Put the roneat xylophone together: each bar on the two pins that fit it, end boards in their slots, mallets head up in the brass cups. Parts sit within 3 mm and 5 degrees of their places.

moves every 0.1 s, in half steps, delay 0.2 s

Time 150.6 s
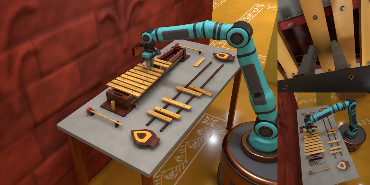C534 R505737668499600499441499419029

R501500498500500500510
R503498500500500500505
hold
hold
R503492497
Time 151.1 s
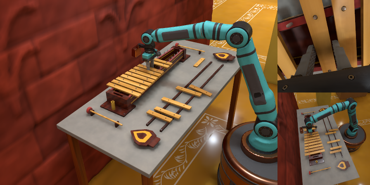C534 R505738668500600499441499419034

R504470493
R509444484
R522434456
R537446426
R550470398
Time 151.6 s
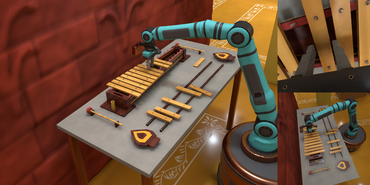C534 R506732667499600499441499419034

R557492385502500501503
R559510382
R559520382500500500500
R559526382
R558530384498500499503
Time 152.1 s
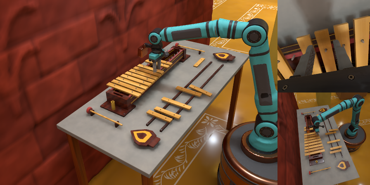C534 R517729645499600500441499419037

R558532384
R558534384500500500500
R558536384
R558536384
R558536386
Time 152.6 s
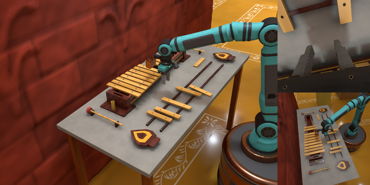C534 R529736620499600500441500419040

R557534388
R551530401
R541524419
R526516451498500499500
hold
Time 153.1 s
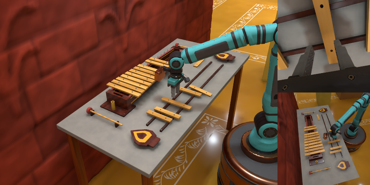C534 R541744596499600500441500419040

hold
hold
hold
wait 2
R502496501
hold
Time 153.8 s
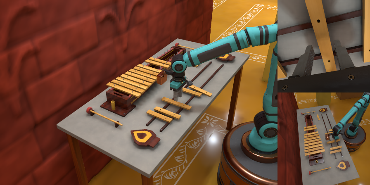C534 R543746592500600500441500419040

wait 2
R493522505
R489544509
R488560511
R495552506
R499534502
